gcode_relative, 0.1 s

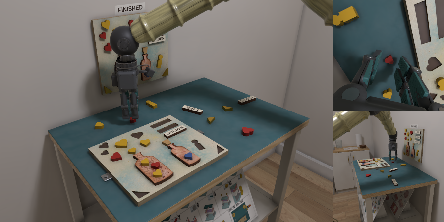R 820 96 44, 0 0 -100, -74 67 0, 41. Base. Camera 156 582 477, 63 -62 -47, -71 -70 -2

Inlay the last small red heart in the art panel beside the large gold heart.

G91 G1 X-0.5 Y0.8 Z-5.7 A0.0 B0.0 C0.0 S34.6
